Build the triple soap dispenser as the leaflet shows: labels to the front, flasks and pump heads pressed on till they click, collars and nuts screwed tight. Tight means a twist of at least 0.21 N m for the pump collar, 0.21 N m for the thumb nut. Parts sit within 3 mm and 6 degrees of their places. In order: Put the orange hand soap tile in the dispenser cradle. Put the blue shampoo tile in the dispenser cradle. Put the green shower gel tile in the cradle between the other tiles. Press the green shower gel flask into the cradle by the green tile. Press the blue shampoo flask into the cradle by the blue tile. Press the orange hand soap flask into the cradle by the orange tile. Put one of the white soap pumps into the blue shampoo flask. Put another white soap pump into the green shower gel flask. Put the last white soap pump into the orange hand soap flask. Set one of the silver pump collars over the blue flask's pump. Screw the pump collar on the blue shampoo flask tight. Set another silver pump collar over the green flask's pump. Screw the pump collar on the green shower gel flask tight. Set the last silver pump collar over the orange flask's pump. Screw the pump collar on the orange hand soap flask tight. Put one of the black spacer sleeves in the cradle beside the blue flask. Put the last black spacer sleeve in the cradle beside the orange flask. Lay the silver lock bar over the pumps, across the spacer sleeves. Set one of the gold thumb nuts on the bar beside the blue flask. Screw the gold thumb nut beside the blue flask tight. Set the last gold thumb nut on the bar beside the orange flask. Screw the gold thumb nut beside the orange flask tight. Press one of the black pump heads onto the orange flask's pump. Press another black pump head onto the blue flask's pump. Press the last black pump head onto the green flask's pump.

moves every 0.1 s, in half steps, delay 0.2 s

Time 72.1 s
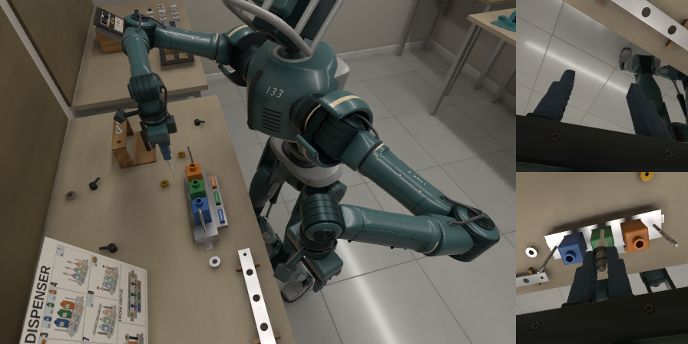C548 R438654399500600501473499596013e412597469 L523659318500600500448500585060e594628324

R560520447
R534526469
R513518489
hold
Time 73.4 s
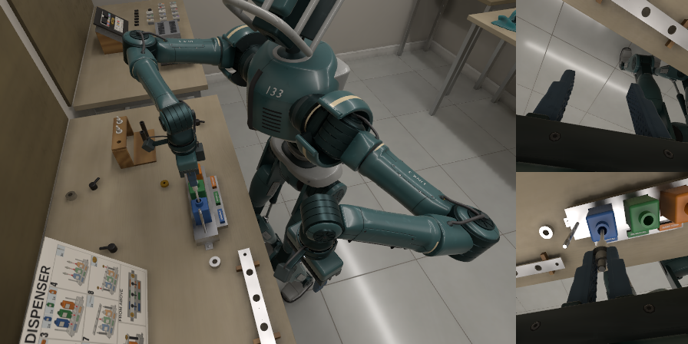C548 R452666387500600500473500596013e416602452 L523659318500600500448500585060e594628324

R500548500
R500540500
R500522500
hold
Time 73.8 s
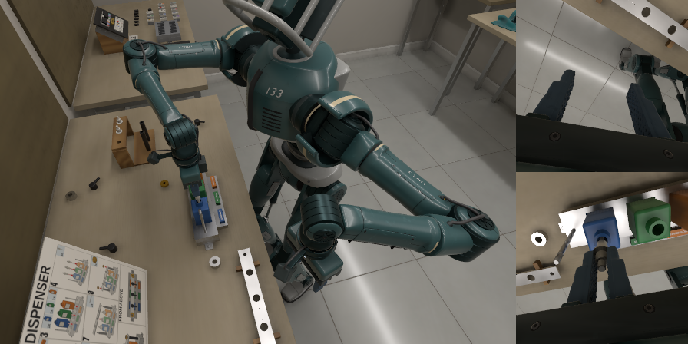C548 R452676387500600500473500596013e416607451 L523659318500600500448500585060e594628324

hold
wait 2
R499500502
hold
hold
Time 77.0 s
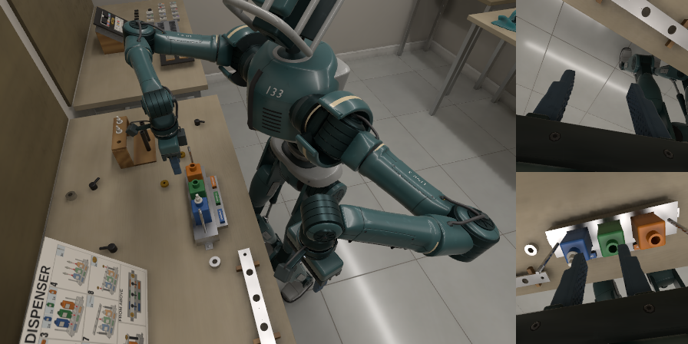C548 R433662406500600499473501596036e410602480 L523659318500600500448499585060e594629324

R400516600e514520609
R401514598e521520601
R401514598e525522590
R400514600e527520577
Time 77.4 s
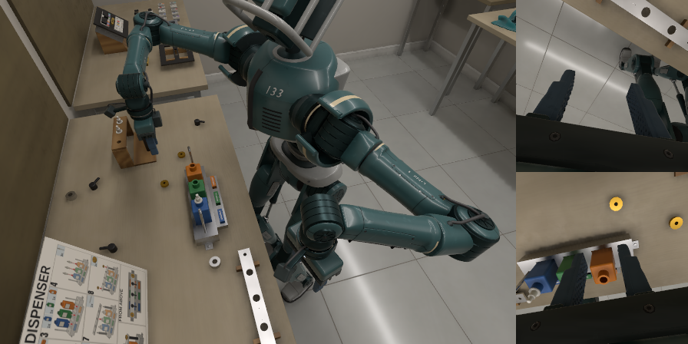C548 R412665427500600499473501596036e413607504 L523659318500600500448499585060e594628324

R399516602e527520566
R400516600e525518553
R401516598e522516542
R403518599501498503500e517512530
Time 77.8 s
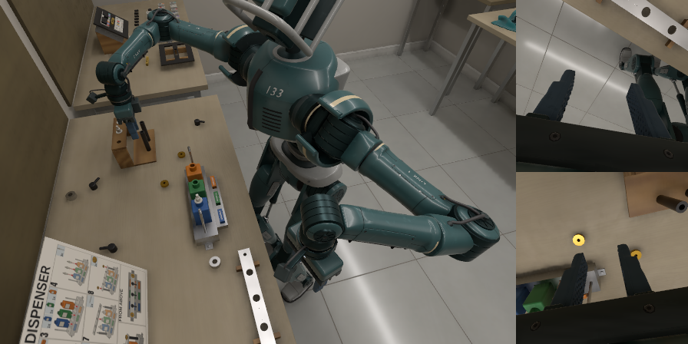C548 R390668449501600500474501596036e418611519 L523659318500600500448499585060e594628324

R408524595e512510520
R416530584e503510506
R441534556
R466532531
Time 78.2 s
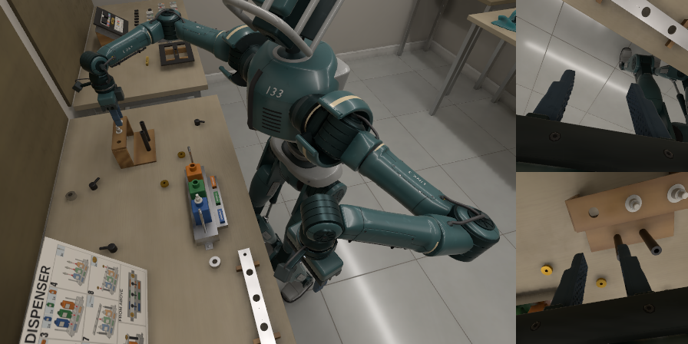C548 R370672469501600499473501596036e421613524 L523659318500600500448500585060e594628324

R484520512
hold
hold
hold
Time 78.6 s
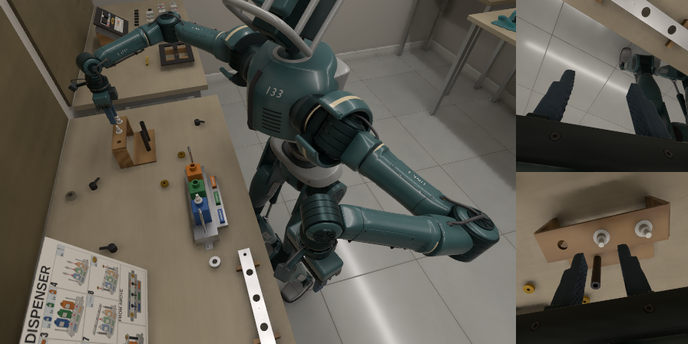C548 R363678476500600500473500596036e421615523 L523659318500600500448500585060e594629324

R501500498
R501504498
R501518498
R501532498
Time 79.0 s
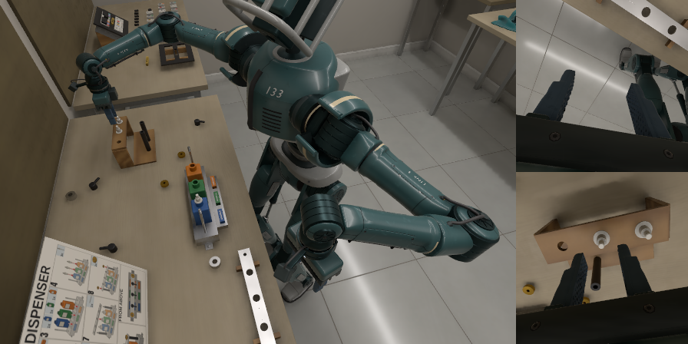C548 R364678476500600500473500596036e421615523 L523659318500600500448500585060e594629324

R501542498
R500544500
R500542500
R500534500
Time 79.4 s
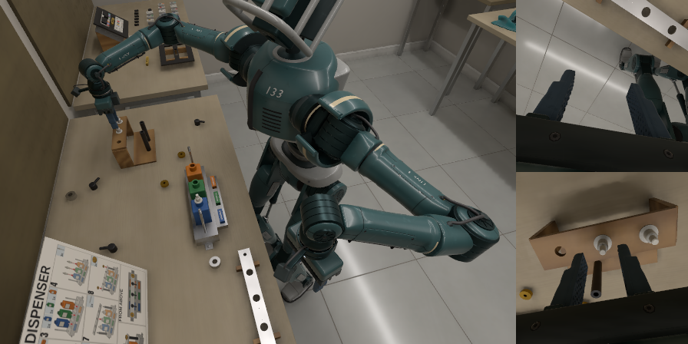C548 R364685475500600500473500596036e420617522 L523659318500600500448500585060e594629324

R500520500
hold
hold
R500500500500500500474
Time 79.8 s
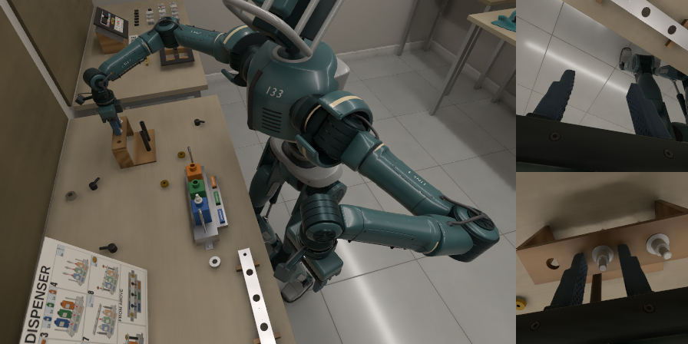C548 R364691476500600500473500596036e420619522 L523659318500600500448500585060e594629324

hold
hold
hold
hold
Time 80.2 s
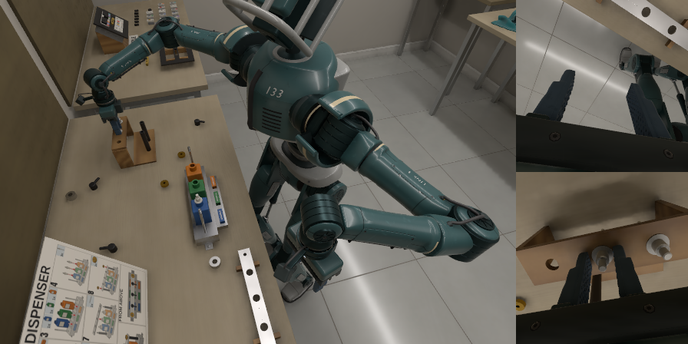C548 R364691476500600500473500596017e420619522 L523659318500600500448500585060e594629324

hold
R500500500500500500497
R500500500500500500497
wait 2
R500500500500500500497
R500500500500500500497
R500500500500500500497
R500500500500500500497
R500500500500500500497
R500488500500500500497
R500470500500500500497
R500448500500500500497
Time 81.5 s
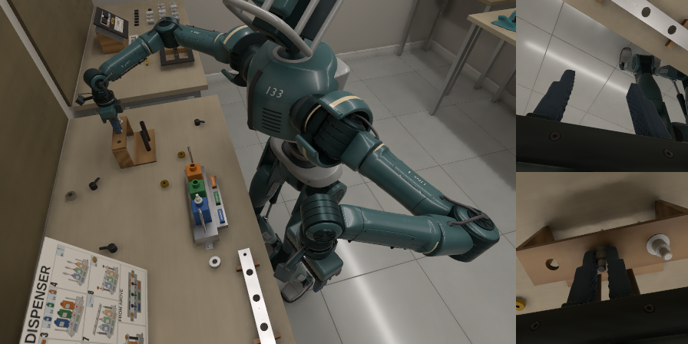C548 R364690476500600500473500596013e420619522 L523659318500600500448500585060e594629324

R500428500500500500497
R501416498500502500497
R501412498500502500497
R514416487500500500497e503474502
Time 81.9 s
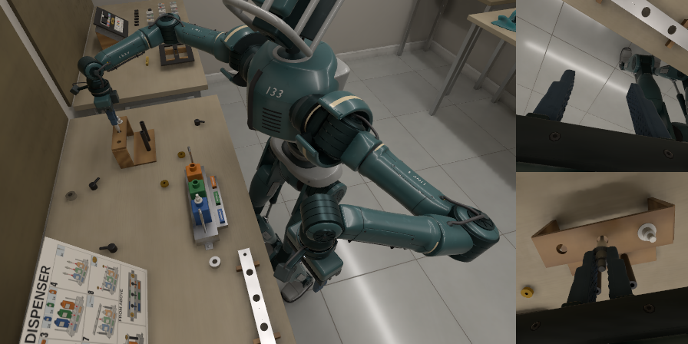C548 R364676475500600500473500596013e421615523 L523659318500600500448500585060e594629324

R538426469500500500497e503472502
R565444445501500498497
R585464426501500498497
R595480418500500500497
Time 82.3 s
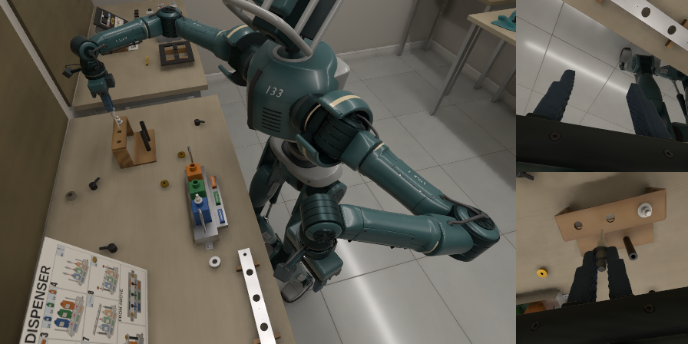C548 R372660469500600500473500596013e422610524 L523659318500600500448500585060e594628324

R601486415500500500497
R601490415499500497497e486480472
R603492411499500497497
R602492413498500499497
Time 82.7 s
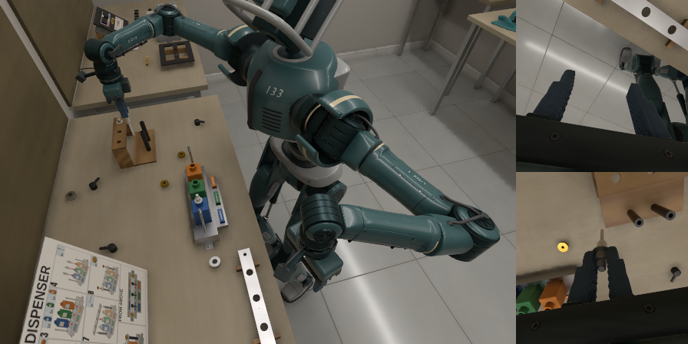C548 R392657451499600500473500596013e420607520 L523659318500600500448500585060e594628324

R601494415498500499497
R600494412499500497497
R600494412499500497497e476470416
R601494415498500499497e482468405
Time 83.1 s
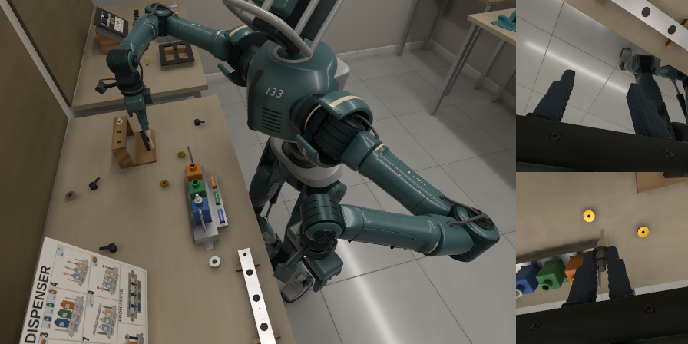C548 R414655433499600500473500596013e414603507 L523659318500600500448500585060e594629324

R601496415498500499497e487470396
R597500417499500497497e494478389
R590508422501500498497e501480393
R572516437
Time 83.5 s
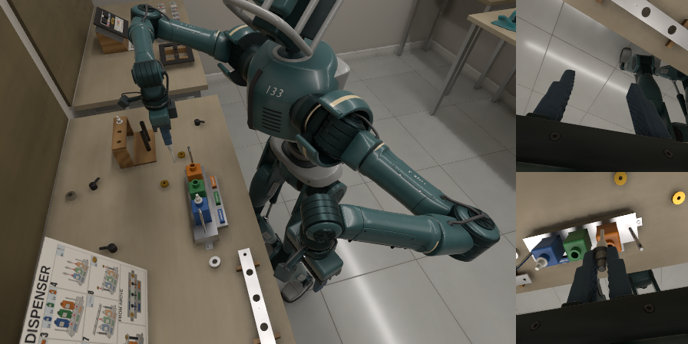C548 R435654415500600500473500596013e412596485 L523659318500600500448500585060e594628324

R546524459498500499497
R522522481498500499497
R507512495498500499497
R501502498498500499497
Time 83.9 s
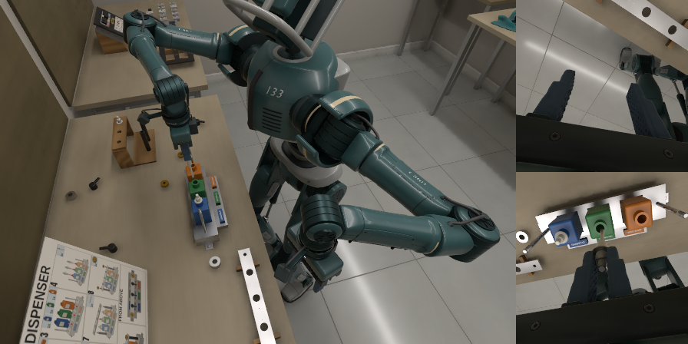C548 R446658405500600501473499596013e413596471 L523659318500600500448500585060e594628324

R498500499500500500497
R498500499500500500497
R500508500
R502524501500500500497
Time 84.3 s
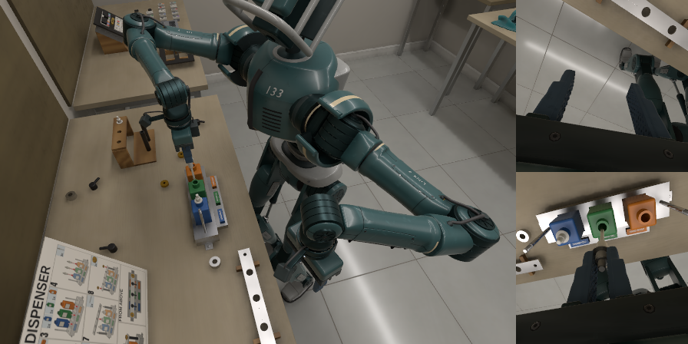C548 R447658405500600500473500596013e413596471 L523659318500600500448500585060e594628324

R500538500500500500497
R500548500500500500497
R500552500499500502497
R499554502500500500497
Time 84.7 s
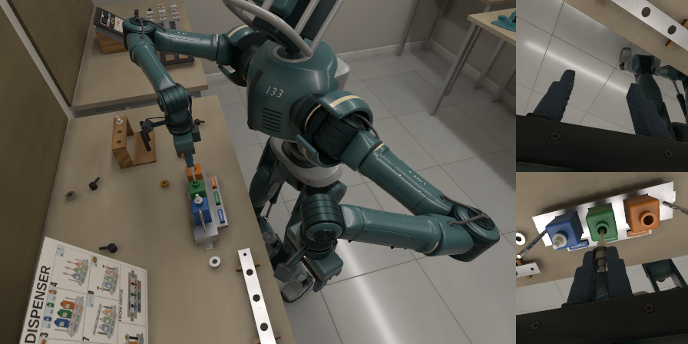C548 R447666405500600500474500596013e412600470 L523659318500600500448500585060e594628324

R500550500500500500497
R500544500500500500497
R500532500500500500497
R500514500500500500497
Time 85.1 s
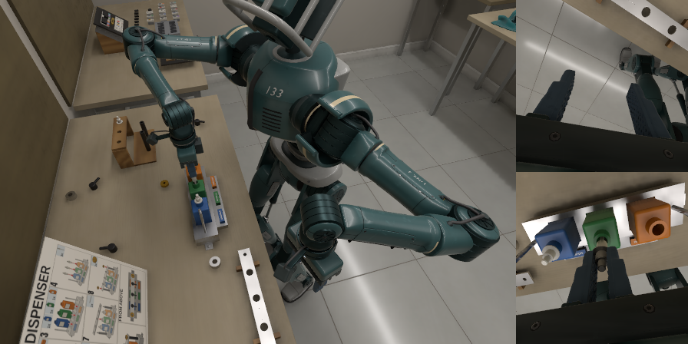C548 R447677405500600500474500596013e411606468 L523659318500600500448500585060e594628324

hold
hold
R500510500
R500522500500500500497
R500528500500500500497
